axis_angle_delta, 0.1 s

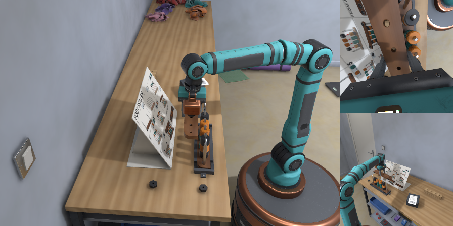R 506 360 1040, 0 0 -100, -95 -31 0, 56. Base. Camera 178 1403 1824, 31 -75 -58, -93 -38 0

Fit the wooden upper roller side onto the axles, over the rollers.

position: -1.3 -0.5 0.0; rotation: -0.93 0.32 0.17 0.1; gripper: 4.6
base: 0.0 0.0 0.0
